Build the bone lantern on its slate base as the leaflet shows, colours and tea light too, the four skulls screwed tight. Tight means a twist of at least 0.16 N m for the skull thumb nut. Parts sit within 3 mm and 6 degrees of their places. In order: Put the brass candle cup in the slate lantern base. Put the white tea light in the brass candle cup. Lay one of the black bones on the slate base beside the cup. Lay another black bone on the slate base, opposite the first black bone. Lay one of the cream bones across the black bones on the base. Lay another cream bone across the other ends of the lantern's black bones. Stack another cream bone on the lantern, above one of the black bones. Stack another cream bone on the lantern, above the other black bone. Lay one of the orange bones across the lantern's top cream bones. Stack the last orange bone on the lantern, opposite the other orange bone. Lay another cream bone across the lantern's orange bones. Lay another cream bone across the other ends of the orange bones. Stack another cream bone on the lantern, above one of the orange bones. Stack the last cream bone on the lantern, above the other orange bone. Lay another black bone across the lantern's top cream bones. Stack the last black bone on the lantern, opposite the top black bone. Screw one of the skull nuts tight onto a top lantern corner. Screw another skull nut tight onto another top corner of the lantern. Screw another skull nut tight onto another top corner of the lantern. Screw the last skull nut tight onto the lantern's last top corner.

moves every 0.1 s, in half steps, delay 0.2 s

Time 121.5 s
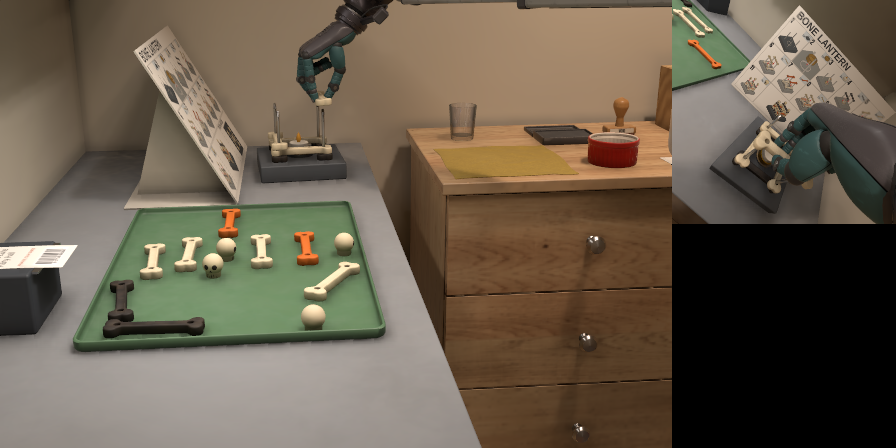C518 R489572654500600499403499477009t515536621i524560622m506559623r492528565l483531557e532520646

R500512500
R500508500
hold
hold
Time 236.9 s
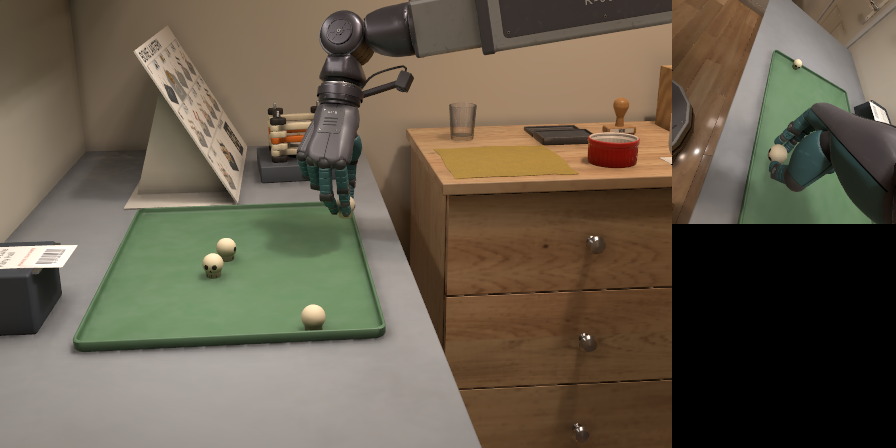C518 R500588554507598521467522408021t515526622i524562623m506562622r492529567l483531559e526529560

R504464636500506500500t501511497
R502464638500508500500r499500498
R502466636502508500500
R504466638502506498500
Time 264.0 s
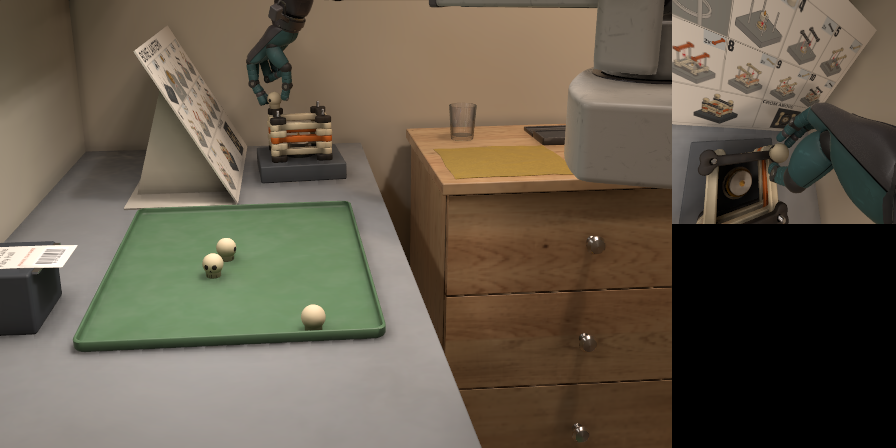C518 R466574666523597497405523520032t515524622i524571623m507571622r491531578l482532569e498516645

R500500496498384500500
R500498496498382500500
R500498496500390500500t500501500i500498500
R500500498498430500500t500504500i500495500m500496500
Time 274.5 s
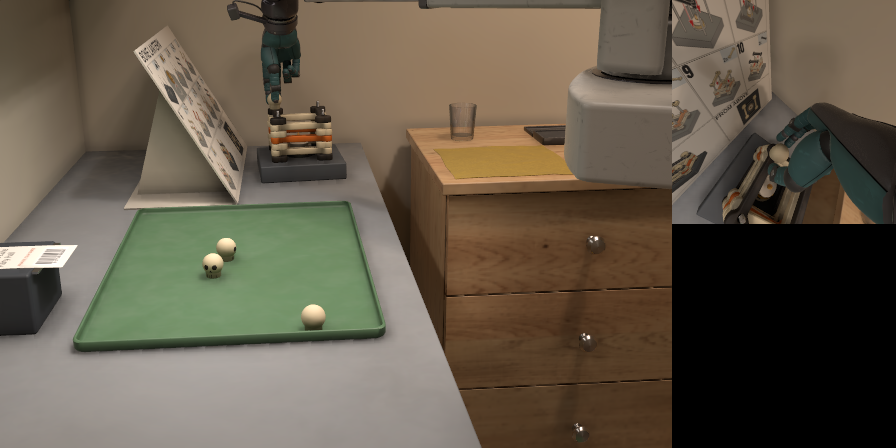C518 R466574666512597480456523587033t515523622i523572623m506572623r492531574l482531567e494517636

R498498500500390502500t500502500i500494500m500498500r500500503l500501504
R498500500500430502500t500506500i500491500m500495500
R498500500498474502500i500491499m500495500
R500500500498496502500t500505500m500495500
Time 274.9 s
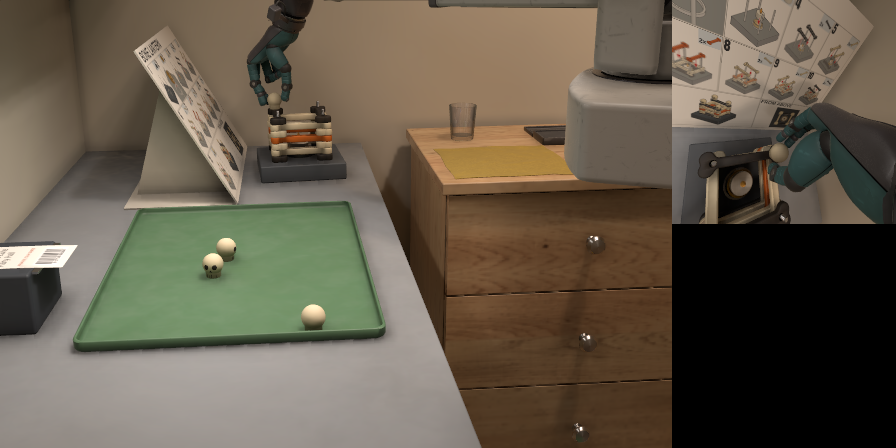C518 R466574666522597492410523538030t515524622i524569624m506571623r492531578l482532569e498517644

Rt500502500i500497500m500495500
Rt500500499m500495500
Rt500503499m500499499
Rt501509497i499494499m500497498r500500498l501500499
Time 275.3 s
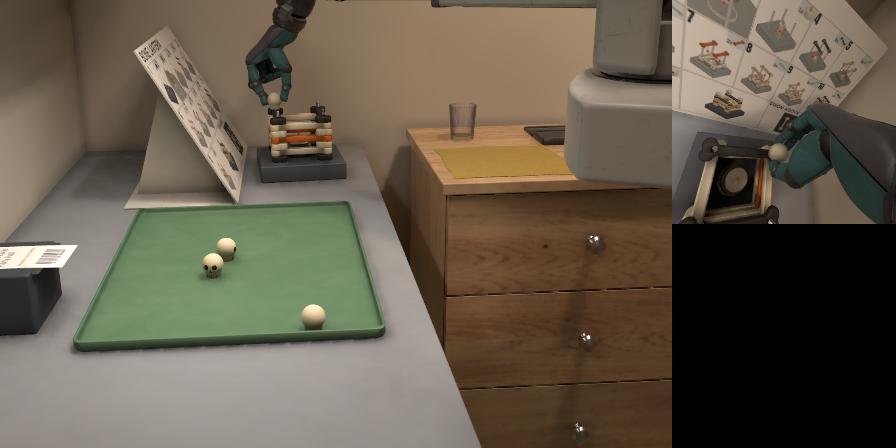C518 R466574666521597493408522533022t515528623i524566623m506565623r492531579l482532570e499517645

R500500500500502500500t501515496i499492498m500494497r500499496l501499496
Rt501517495i498490498m499492497l502499496
R500498500500508500500r500499496l502499496
R500500502500548500500t501515495r500499496l502500496
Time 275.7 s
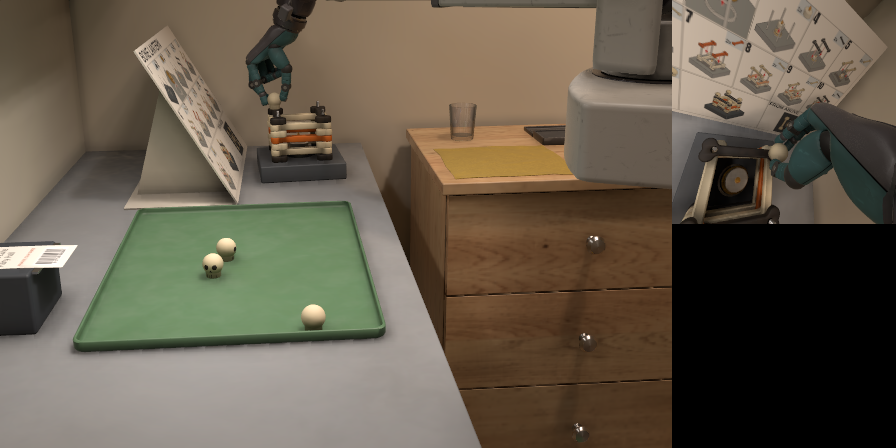C518 R466574666521598493409522534020t515530622i524565623m506564623r492531576l482531567e499517645

R502500502498590500500r500499496l501499496
R502500502498612500500t502515495r500499496l501499496
R504500502500620498500t503515495r500499496l500499496
R504500502500620498500
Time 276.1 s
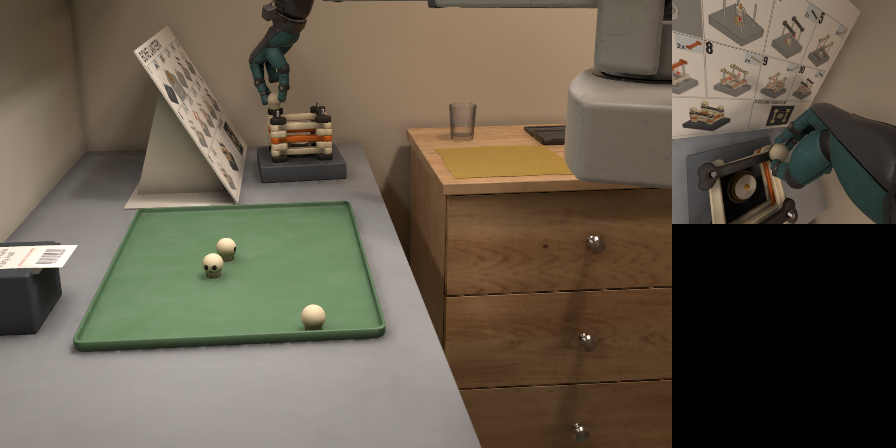C518 R466574666512597480448523583019t514530622i524565623m506564623r492529571l484530562e496517638

R504500500500620498500r500499496l500500498
R504500500500620498500r500499496l500501498
R504500498500618498500
R504500498498620498500r500500496l500501498
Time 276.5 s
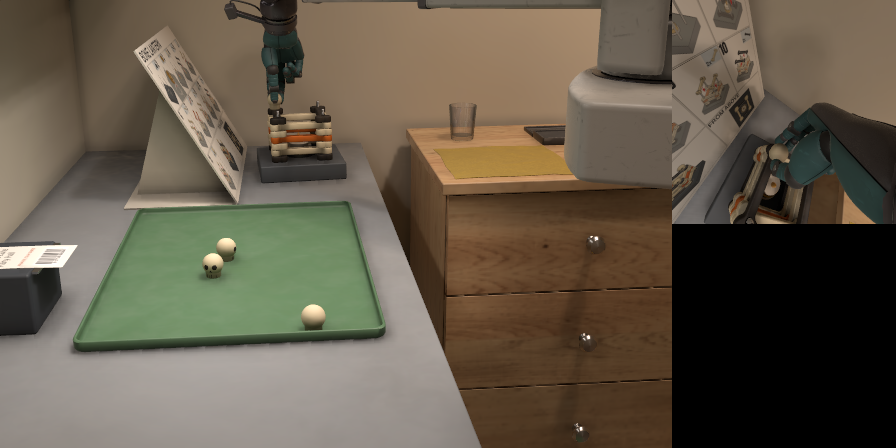C518 R467574666495597478520523595019t514530622i524565623m506564622r492528568l483530559e486517633

R502500496498622498500
R502500496498620498500
R500500496498612498500r500501497
R500500498498572498500
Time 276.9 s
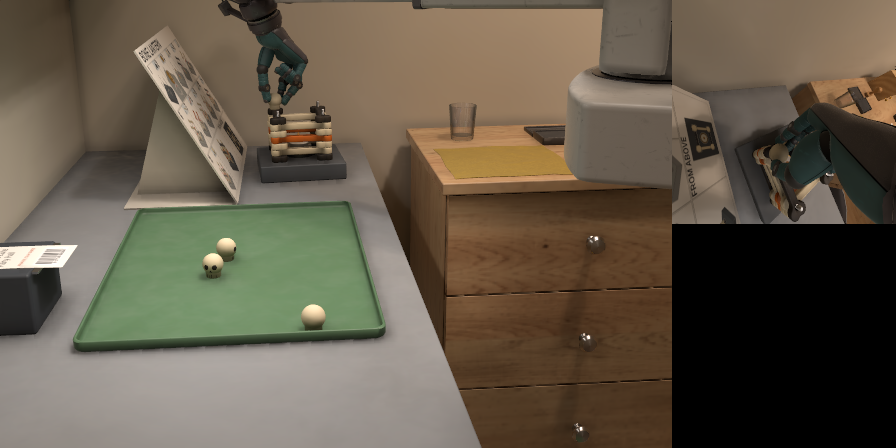C518 R467574666479597490586523545019t514529622i524564623m506564622r492528565l483531557e474517638

hold
R500500500496504500500
Rt505514496i499492498m500494498
Rt506516495i499491498
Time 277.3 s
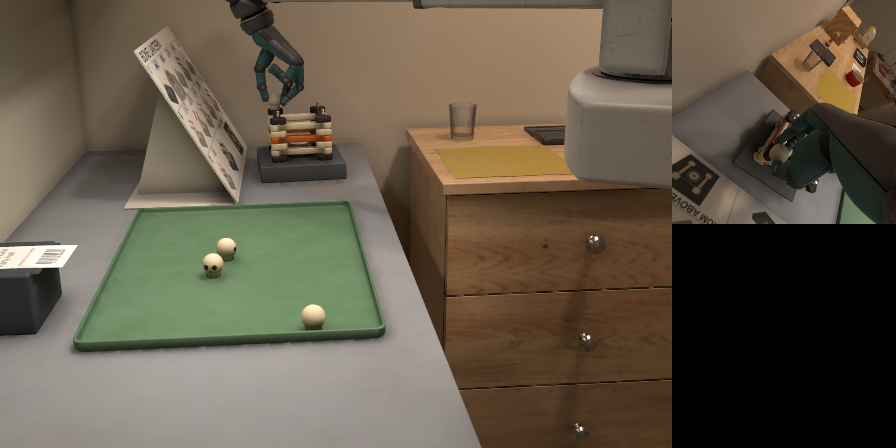C518 R467574666478597496596523516019t513529622i524564623m506564622r492529564l483531556e471517643

R498500498500500500500t504512496i499493498m500495498
Rt501504499i499498500m500498500r500500499
R498500500500498500500t499500500i499500500m500501500r500500501
Rt499499500i499500500r499500500
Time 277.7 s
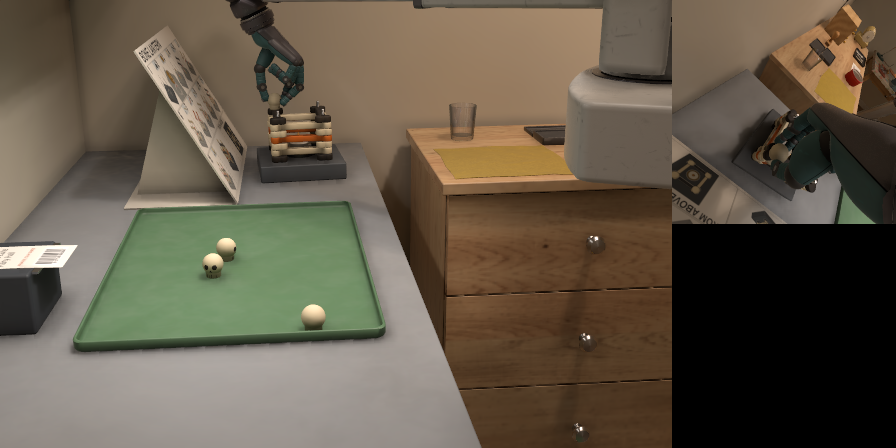C518 R467574666478597496596523516020t514529622i524565623m506564623r492529564l483531556e471517643

R500500500500490500500t500499500i500501500r500500499
R500500502500452500500t500499500m500501500r500500499
R498502504500412500500t500497500i500503500m500503500
R496500504502390500500t500494500i500509500m500507500r500500503l500499504
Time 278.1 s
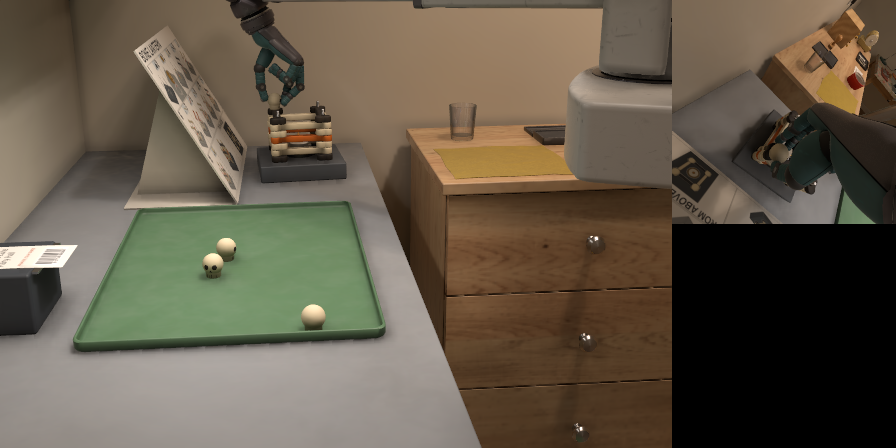C518 R467574666478597493593523530024t513527622i524566623m506566623r492529564l483531556e472517641

R496500502502384500500t501495500i500508500r499501506l500500505
R498500502502382502500t502498500i500504500m500503500l500501510
R496500502502380502500i500499499l500500507
R496500502502382502500r500501503l500500506
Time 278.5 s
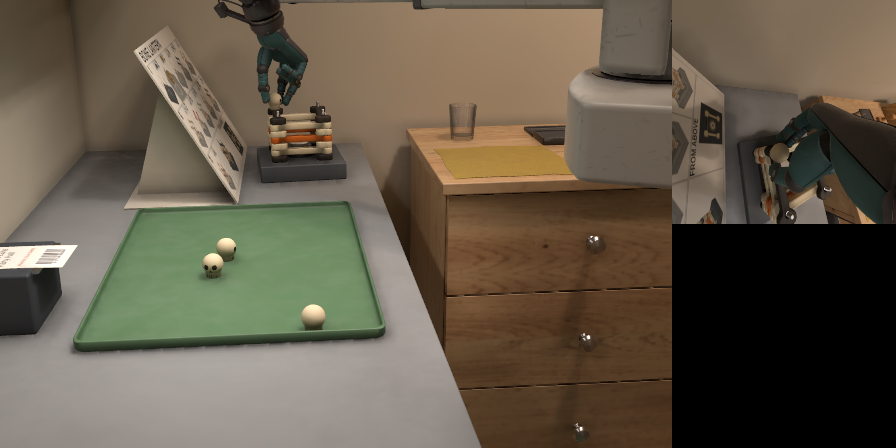C518 R467574666493597478531523592035t514523622i524574624m506572623r492530571l483531563e482517634

R496500502502380502500m501500500r500501503l500500505
R496500500502382502500r500501503
R496498500502382502500r499501503
R496498498502382502500r499501503l500501502
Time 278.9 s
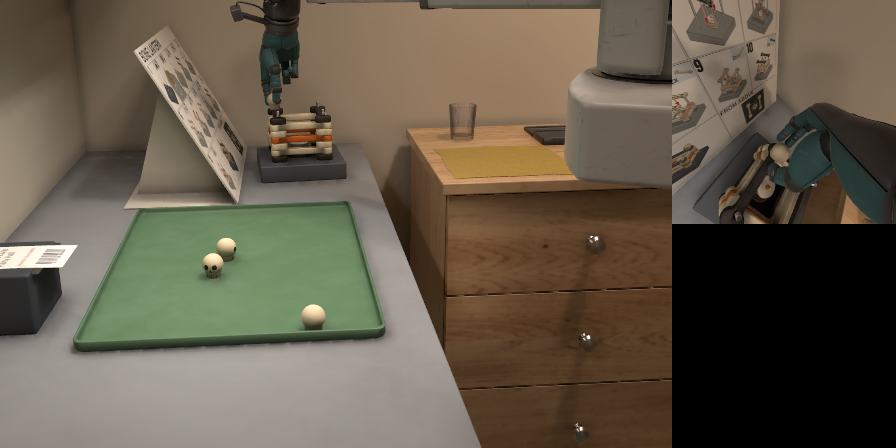C518 R466575666511597479459523588034t515523622i524572623m506572623r492531575l482531568e493517636

R498498500500382502500
R498500498500382502500r500500502l501501502
R498500498500382502500
R498500496500382502500l501501501
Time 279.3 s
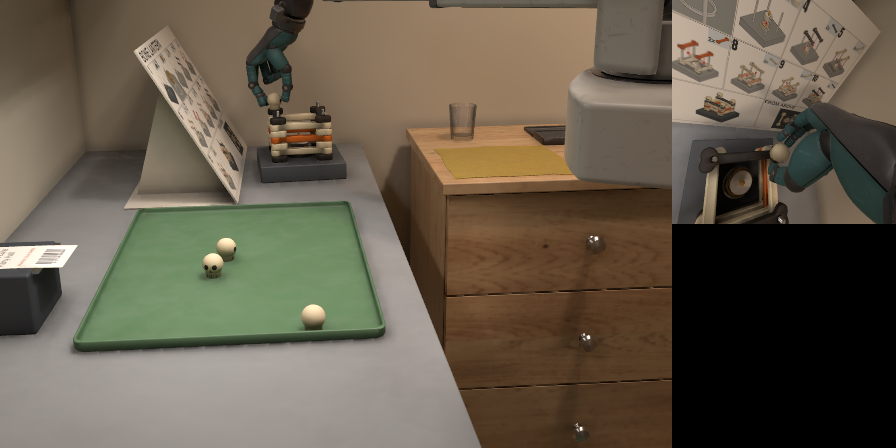C518 R466574666523597495406523526034t515523622i524572623m507572623r491532578l482531570e498517646

R500500498498390500500t500502500m500498500
R500500500498428500500t500506500i500497500m500495500
hold
Rt500505500m500495500
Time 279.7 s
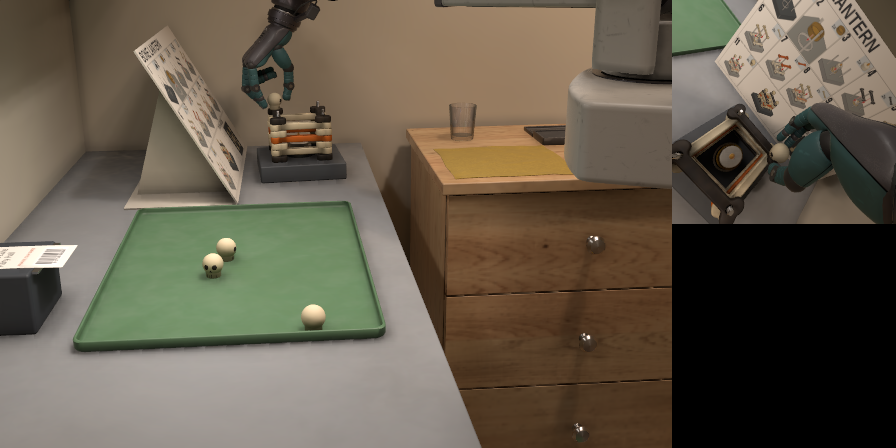C518 R466575666520597511413523457031t515525622i524572623m507570623r491532579l482532570e494517656

Rt500502500i500497500m500495500
Rt500500499m500495500
Ri500497501m499500500
Ri500497500
R500500500500502500500i500496500
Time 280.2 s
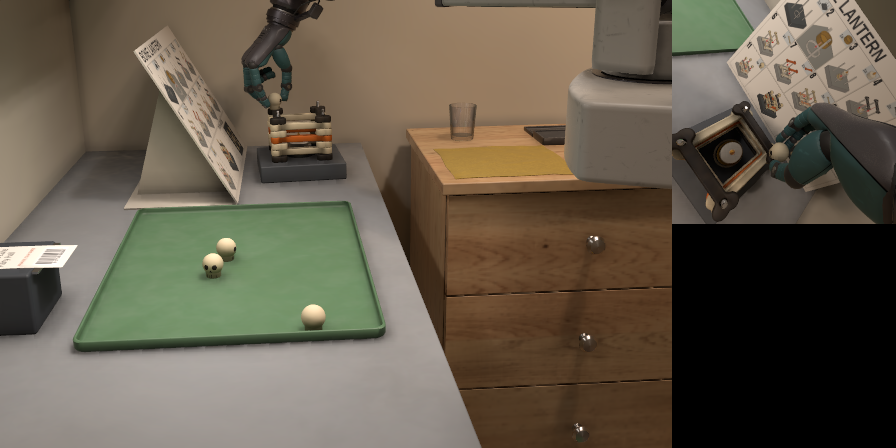C518 R466575666520597511413523456024t515527622i524567623m507565623r491532579l482532570e494517657

Ri500493499
R500500500500508500500t501510498m500494498r500499498l500500499
R500500502500536500500t502518495i499490498m500490497r500499496l501499496
R500498502500570500500t502514496i498493498m500492497l502499496
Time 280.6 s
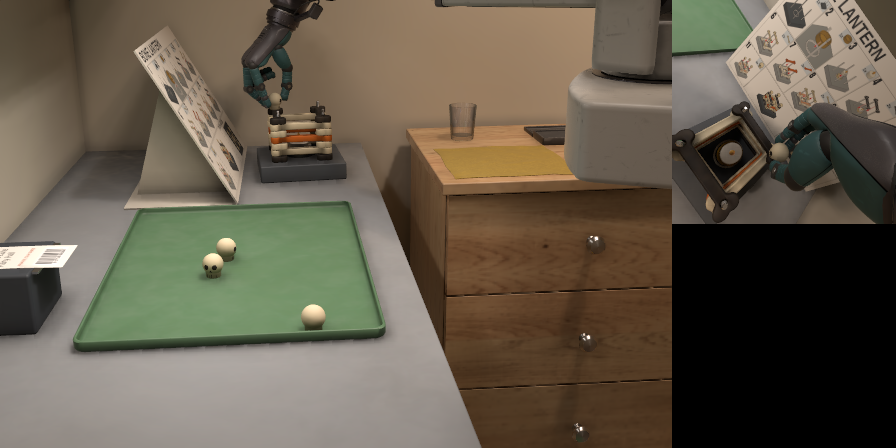C518 R466575666520597510413523457023t515527622i524565623m506566623r491532579l482532570e495517656

R500498502500588500500t503516494i498490497m500493497r500499496l502500496
R500500504500594500500t505519493i497489497m500491496r500499496l502500496
R500500504500594502500t506521492i498487497m500489496r500499496l501499496
R500498504500594502500t506524490i497486496m500488495r500499496l501499496
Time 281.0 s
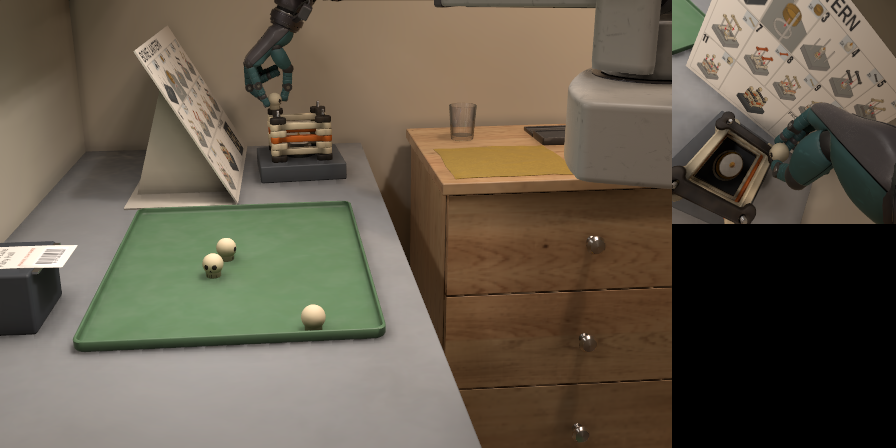C518 R466575666523597499403523505019t513529621i524564623m506564622r491531575l483531565e498517648

R502498504500594500500t507527488i497484495m499486494r500499496l500499496
R502500504500592500500t507528487i497484495m499485493r500499496
R502500502500584500500t508525490i497486496m499487495r500499496l500500497
R502498502500572500500t508519493i497489497m500490496r500499496
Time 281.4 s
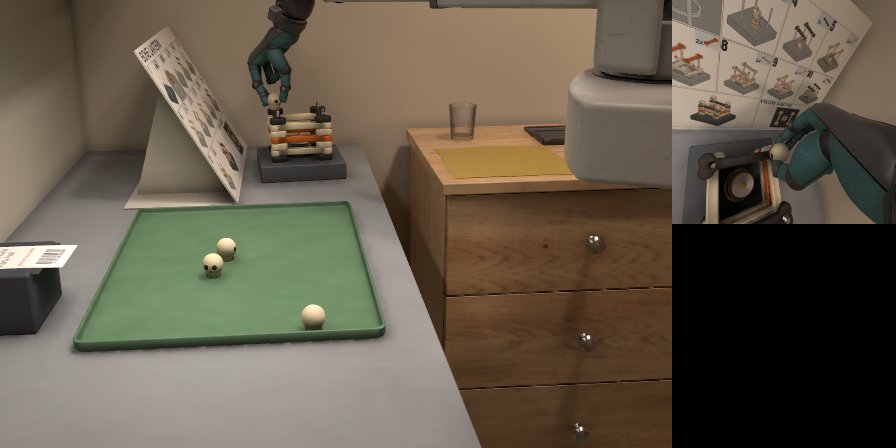C518 R466575666517597484428523566018t512530621i524564623m506564622r492529570l484530560e497517639

R502498502500566498500t510522491i497487496m499488495r500500496
R502500502500566498500t511525489i497485496m499486494r500500496l500501499
R502500500500566500500t512528487i497484495m499485493
R502500500500566500500r500500497
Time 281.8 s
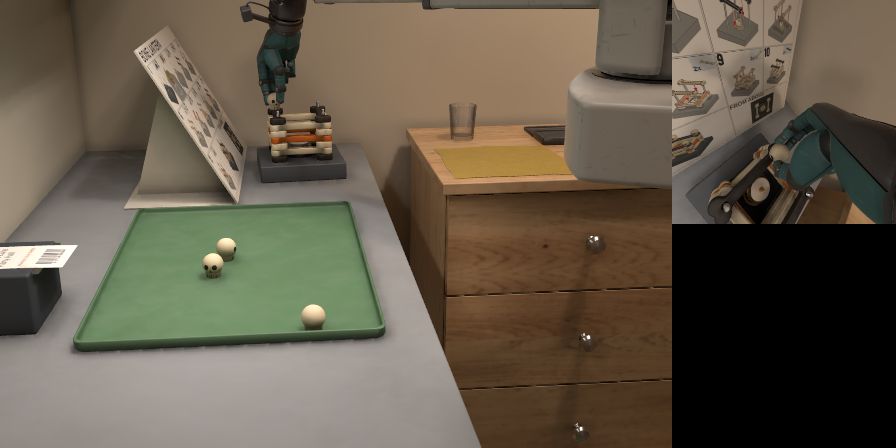C518 R467575666507597478471523593018t510530621i524563623m506564622r492528567l483530557e492517634

R502500500500566498500i496484495r500500497
R502498500500566498500t514528488m500486494
R502498500500568500500
R502500500498562500500
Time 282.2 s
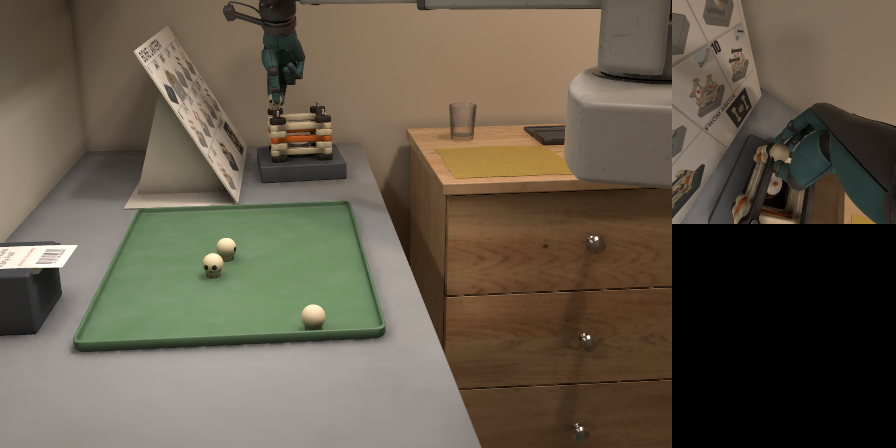C518 R467575666496597478517522596017t510531621i525563623m505563622r492528565l483531556e485517633

R500500500498540498500t515528487i497483495
hold
hold
Rt517528487
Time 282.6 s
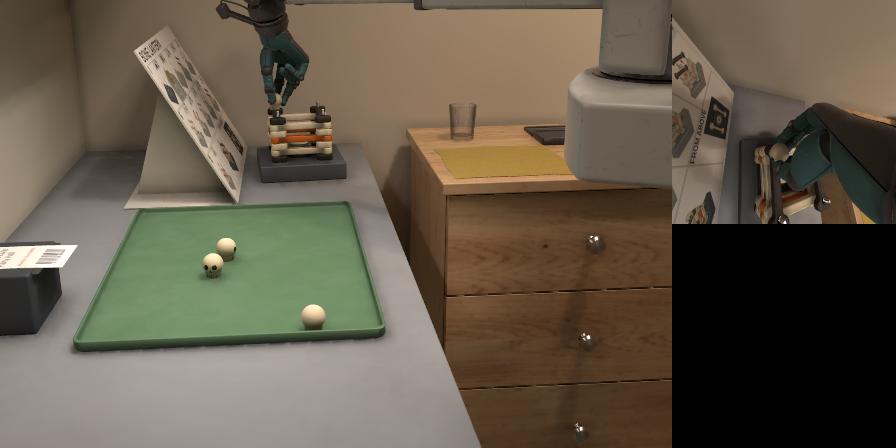C518 R467575666489597481549523584017t510531621i524563623m506563622r492528564l483531556e481517634

R498500500500502500500t512522491i497487496m499489495
Rt505508498i499496499m500496499r500500499
Rt500499500i500501500m500501500r500500501l500500501
Rr499500500l500500499
Rt501499500i500501500m500501500r500500499l500500499
Rt501499500r500500499l501500500
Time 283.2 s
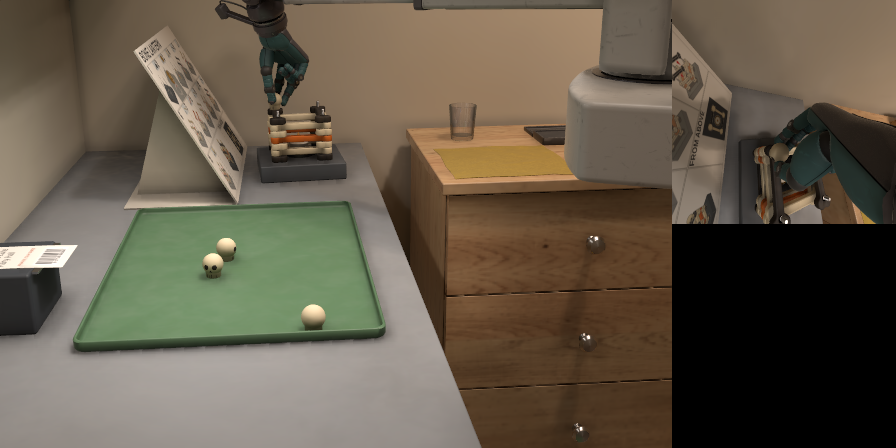C518 R467575666489597481550523584021t509529621i525565623m506565623r492528565l483531556e481517634

Rt501497500i500503500m500503500l500500501
Rt503493500i499507500m500507500r500500503l500499504
Rt504492501i499510500m500511500r500499505l500499507
Rt504494501i499507500m500507500r500502509l500500507
Ri499503500m500503500r500501506l500502510
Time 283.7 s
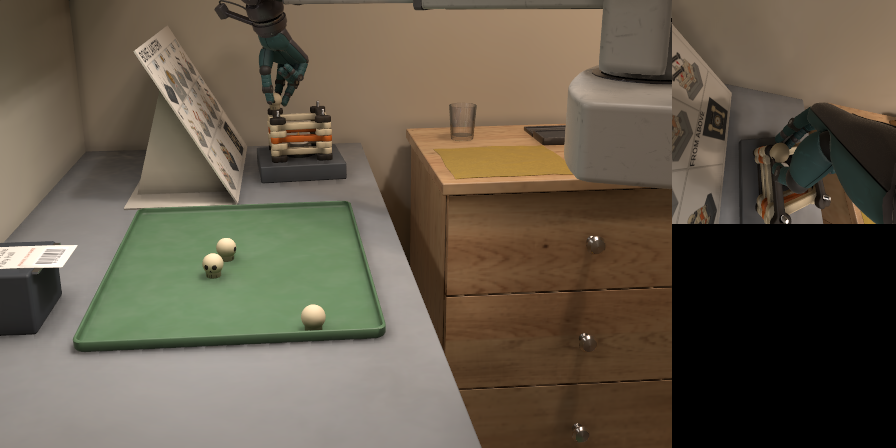C518 R467575666489597481550523584036t512522621i524573623m506574623r492528568l483530560e480517634

Rt502500500m500499500r500501504
Rr499502505l500502507
Ri500499500r499501503l500501504
hold
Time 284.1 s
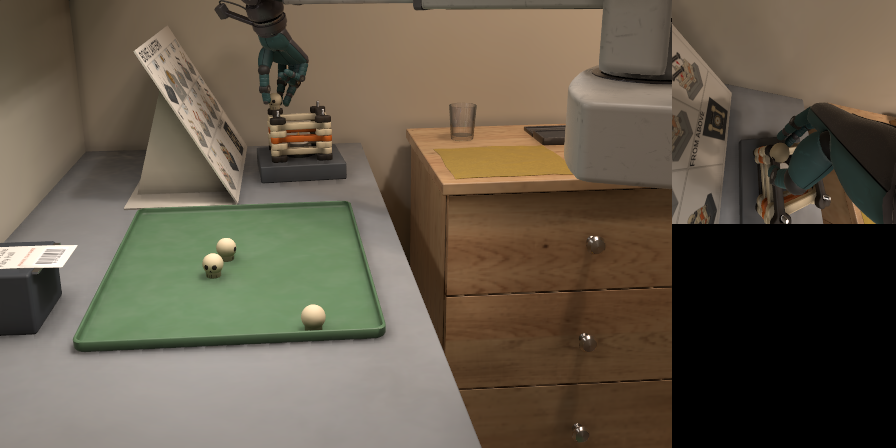C518 R467575666489597481550523584038t514521622i524575623m506574623r492530575l482532568e480517634

Rr500501501
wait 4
R500498502500498500500
R500500502500496500500t501501500i500498500m500499500
R500500500t501504500i500495500m500495500
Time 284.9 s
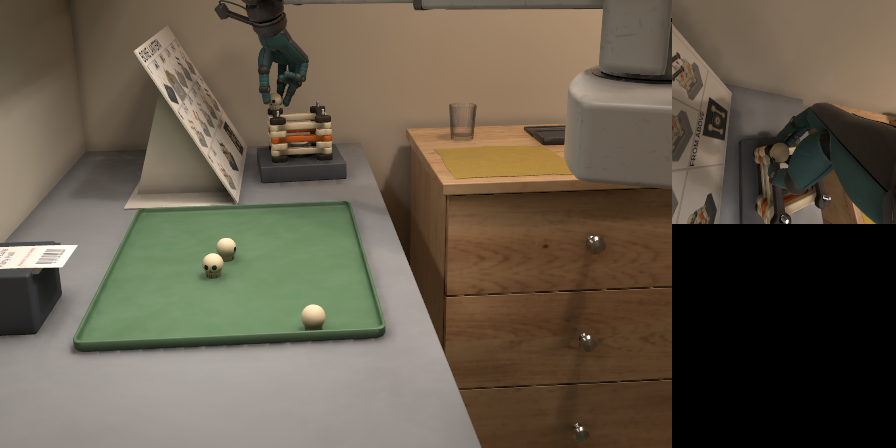C518 R467575666489597481550523584037t514521622i524574623m506574623r491532578l482532570e481517634

Ri500495500
Rt500504500i500495500m500495500
Rt500503500i500495500m500495500
Rt500503500i500495500m500495500
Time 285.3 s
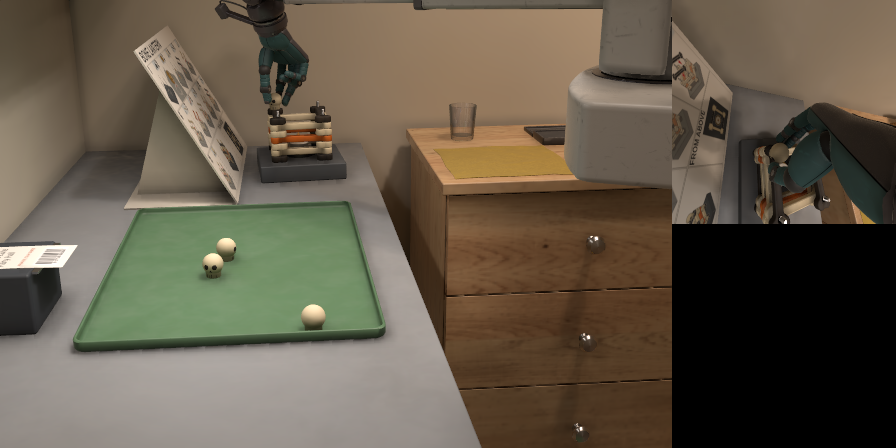C518 R467575666489597480549523584028t515525622i524568623m506568623r491532578l482532570e481517634

Rt500503500i500494499m500495500
R498500500500502500500t500504500i500499500m500495500
Rt500501500i500498500m500499500
Rt501512497i499492499m500495498r500499497l501500499
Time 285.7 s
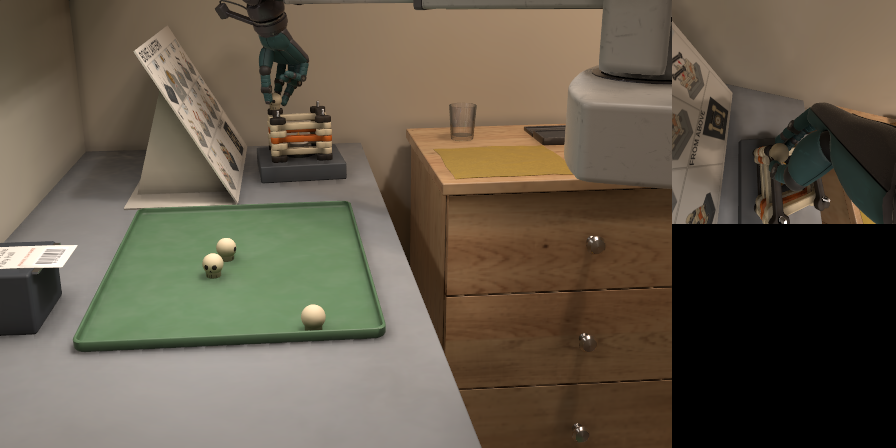C518 R467575666489597480549523584022t515527622i524565623m506564623r491532578l482532570e481517634

Rt502520493i498487497m500490495r500499496l501499496
Rt502521492i498487497m500489495r500499496l502499496
R500500500500504500500t502522492i498486496m499488495r500499496l502499496
R500500500500522500500t502521492r500499496l502500496
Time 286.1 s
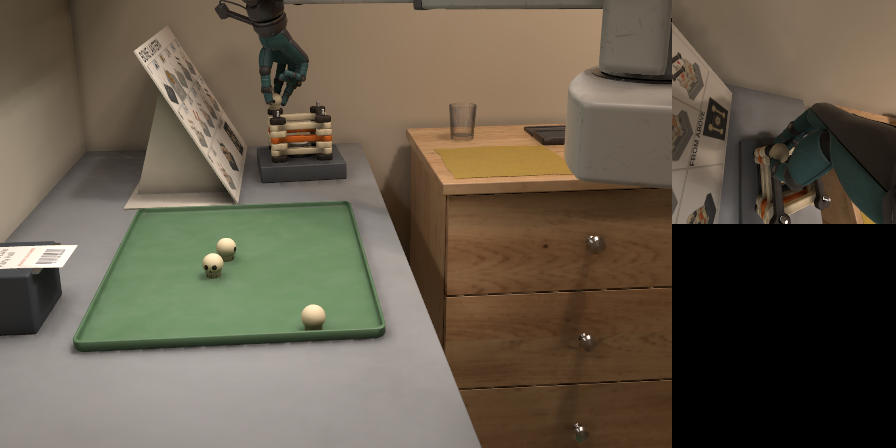C518 R467575666489597481549523584019t515529621i524564623m506564623r492531575l482532567e481517634

R500500500500542500500r500499496l501499496
R502500498500554500500t503522492m500488495r500499496l501499496
R502500498498556500500t506522492m500487495r500499496l500499496
R502498498498556500500t508524491i496487497m500486495r500499496
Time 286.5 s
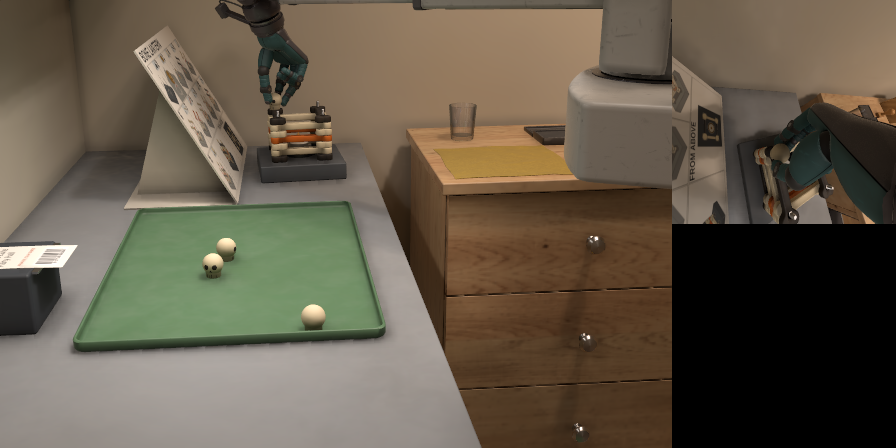C518 R467575666483597485572523565018t511530621i525562623m506564623r492529571l484530561e477517636

R502498498498554498500t510526489i496485496m499484493r500499496l500500498
R500498498500534498500t513529487i496484495m499482492r500499496l500501498
R500500498500514500500r500500496
Rt517529487
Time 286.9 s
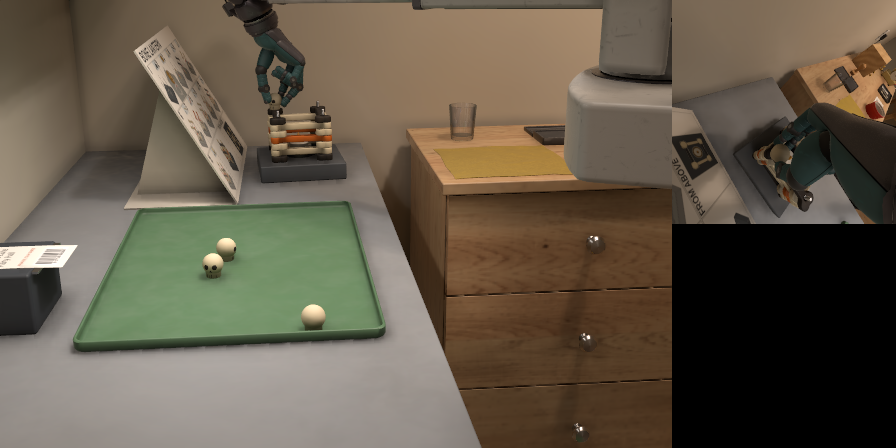C518 R467575666480597491588522541016t507531621i525561623m506564623r492528567l483530558e473517639

Ri496484495m499482491r500500497
R500498498t513522492i497488497m499486494r500500498
Rt505508498i498496499m500495498r500500499
Rt499500500i499500500m500501500r500500501
Rt500499500i499501500
Ri500501500
R500500498t501499500i500501500m500500499
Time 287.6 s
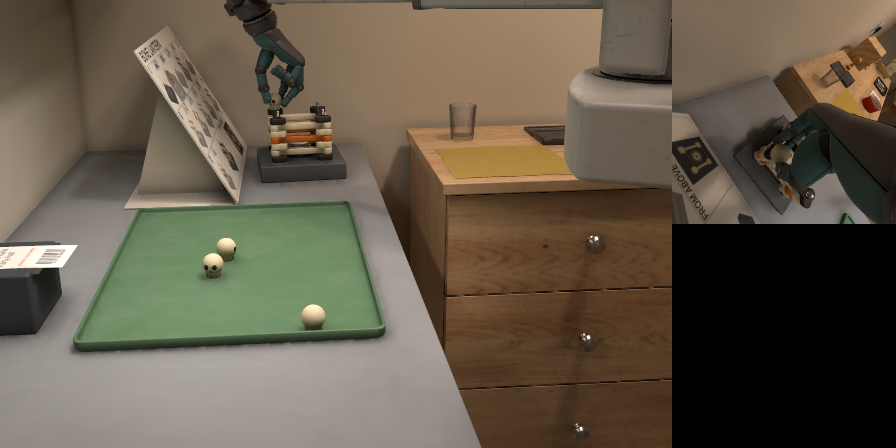C518 R467575666479597491589523540020t507529621i526563623m507566623r492528566l483531557e473517639

Rt501497500i500503500m500502500
Rt503493500i500508499m500507499r500500503l500500504
Rt505492501i500512499m500509500r499501505
Rt506494501i498509500m500506500r499501505l499501509
Rt505497501i498504500r500501504l500500505
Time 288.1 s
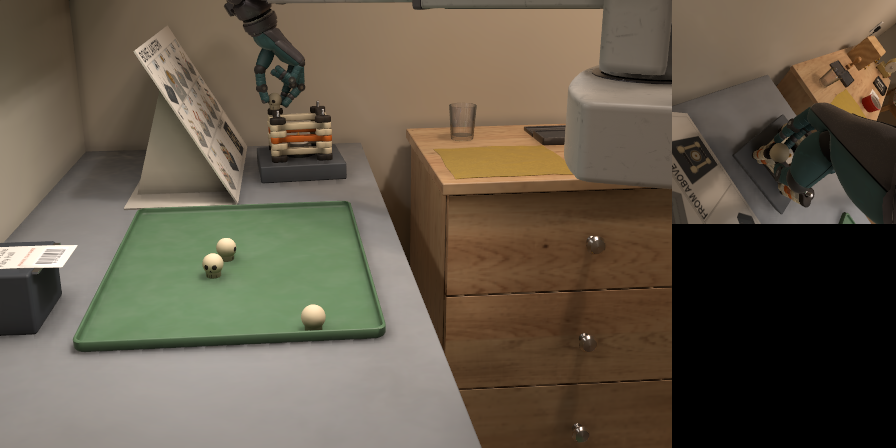C518 R467575666479597491589523540035t510522621i526573622m507573623r492529570l483531561e473517639

Rr500501503l500500506
Rt502500500i499499500r500501503l500500505
Rr500501503l500501506
Rr500501503l500502504
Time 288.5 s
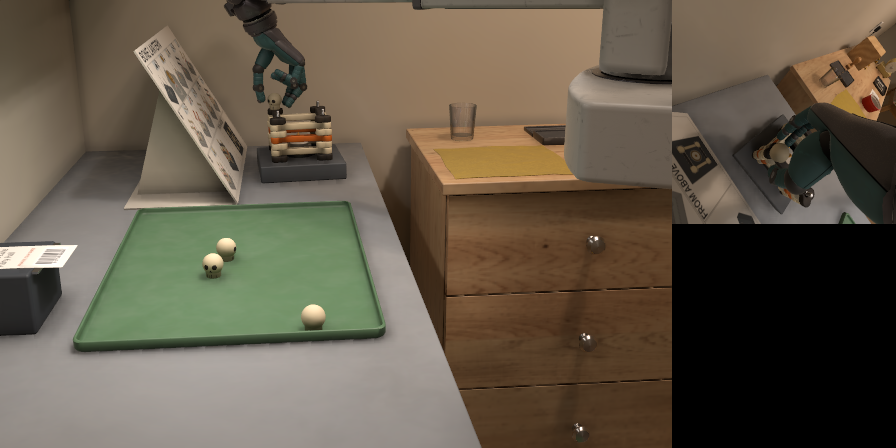C518 R467575666479597491589523540038t514521622i524574623m507574623r492530575l482531567e473517639

Rl500501502
Rl500501501
R500496500
R500472498
R500448494500496500500t500501500m500499500
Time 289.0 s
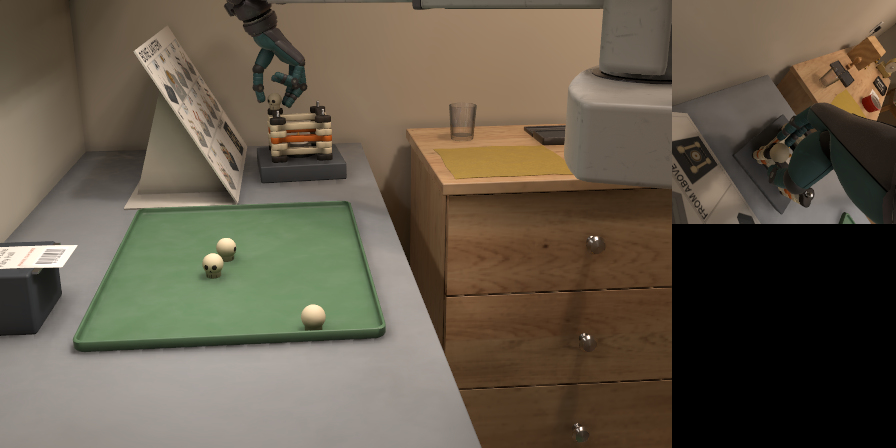C518 R467575666479597491589523540038t515521622i524574623m507574623r492531578l482532570e473517639

R498444480500490500500
R495454460500480500500
R495478428500466498500
R492498400500452498500
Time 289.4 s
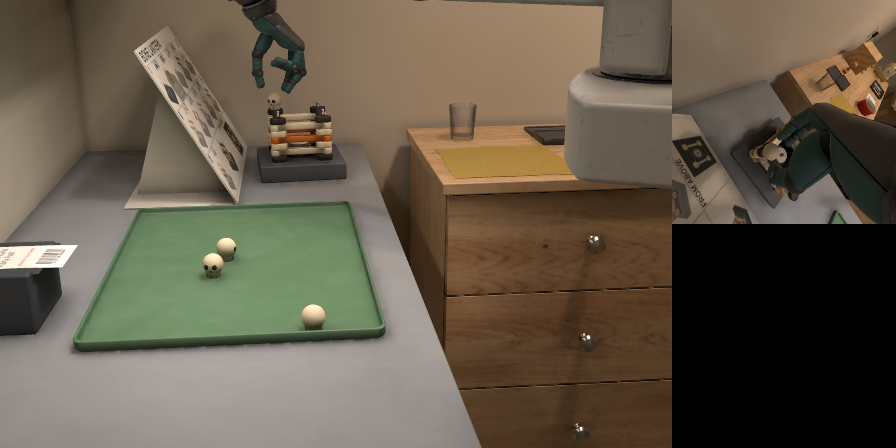C518 R467565663479597490587523544037t515521622i524574623m507573623r492531578l482532570e474508634

R490516382500444500500
R488524374500440500500
R488528370500438500500
R488528370500438500500
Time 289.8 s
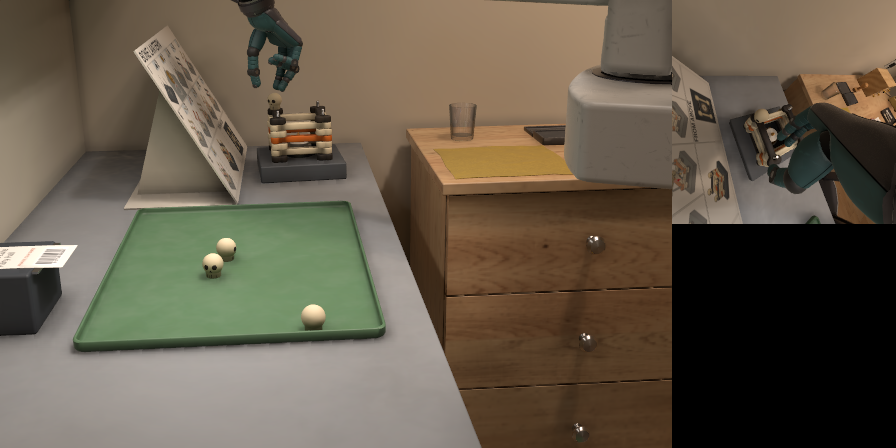C518 R465565641485597484566522572037t515521622i524574623m507573623r492531578l482532570e478510609

R490530370498438500500
R490528370498438500500
R488528370498438500500
R488528368498438502500
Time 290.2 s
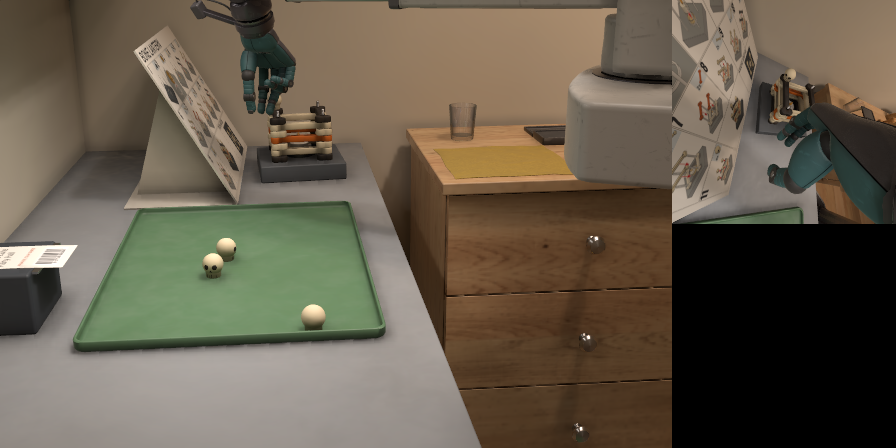C518 R463571613494598479527522594037t515522622i524574623m507573623r492531578l482532570e485515582

R488528370498438502500
R488528370500438500500
R488530368498438500500
R488528370498438500500
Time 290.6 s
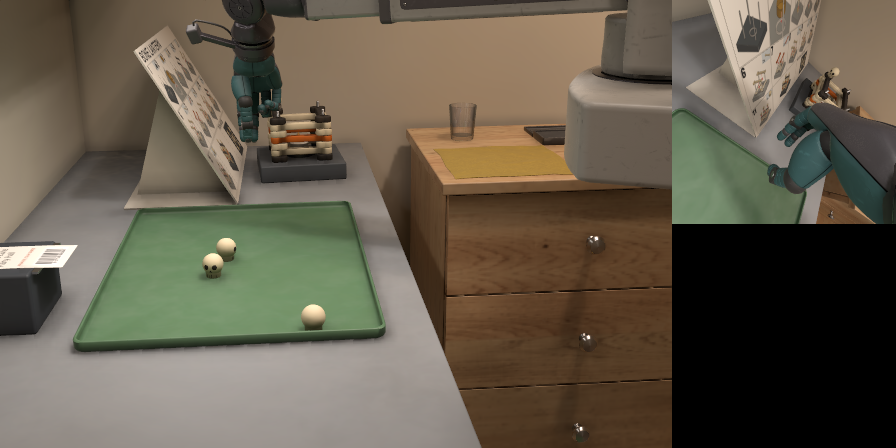C518 R461577585505598479482522596037t515522622i524574623m507573623r492531578l482532570e492520559

R488528370498438500500
R488528370498438500500
R488528368496438500500
R488528368496438502500
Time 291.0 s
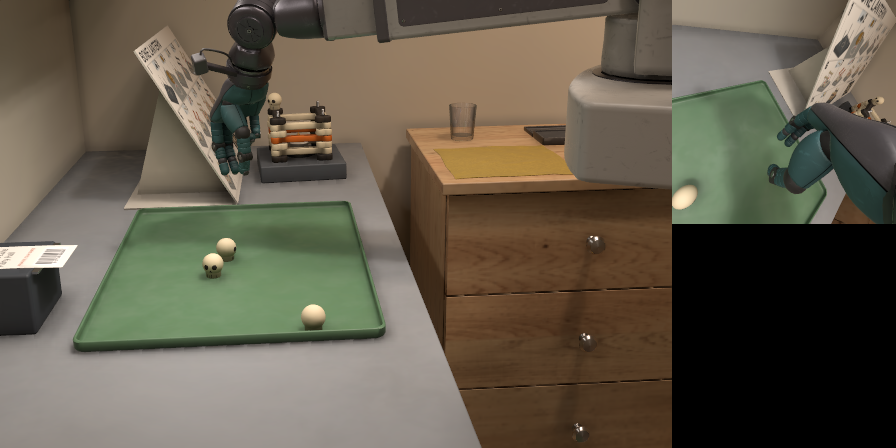C518 R459583557514598484441522578037t515522622i524574623m507573623r492531578l482532570e496525540

R488526378498442502500
R490528392498448500500
R493528418496462500500
R493526446496474500500
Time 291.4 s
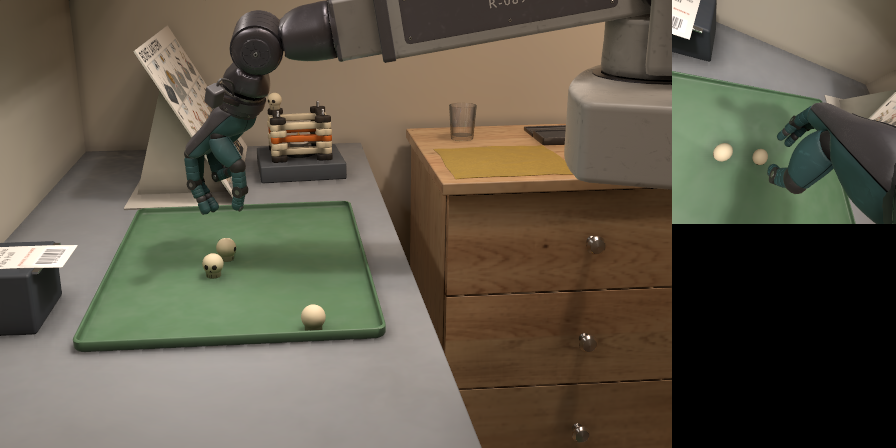C518 R458589530520598492413522545037t515522622i524574623m507573623r492531578l482532570e498529524

R496516474
R496506492498496500500
R498500502
hold
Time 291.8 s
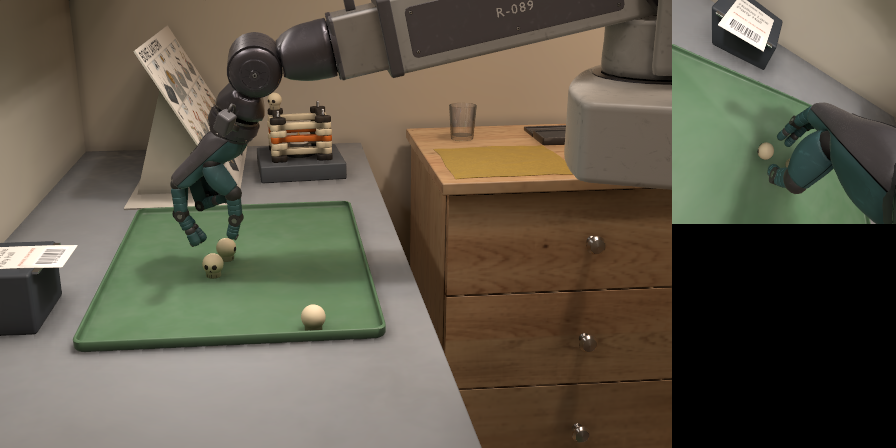C518 R457593520522597494407522530037t515522622i524574623m507573623r492531578l482532570e497532519

hold
hold
R498500504
R498500506
hold
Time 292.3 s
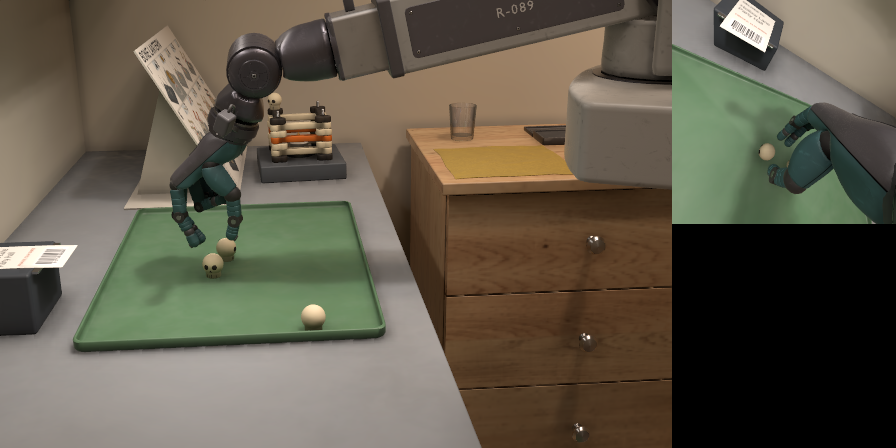C518 R457593520521597494407522530037t515522622i524574623m507573623r492531578l482532570e497532520

hold
hold
R498512496498500500500
R498526492
R498530492
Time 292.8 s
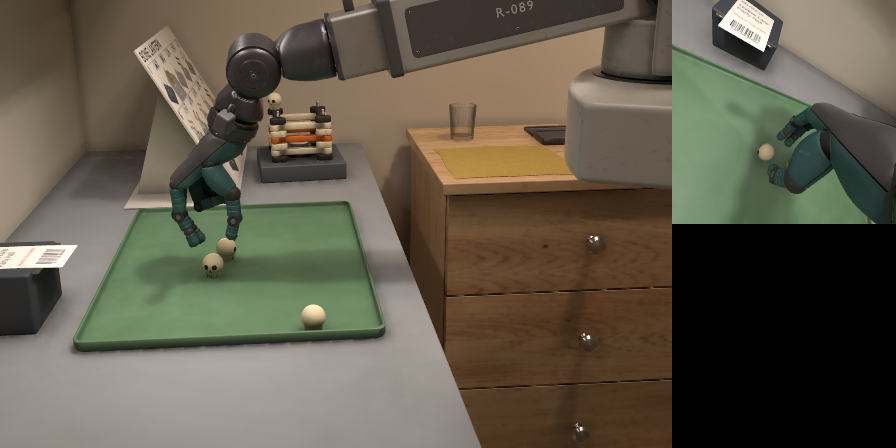C518 R457593520521597494407522530037t515522622i524574623m507573623r492531578l482532570e497533520

R498526496
R498522500
R500520502
R500514502
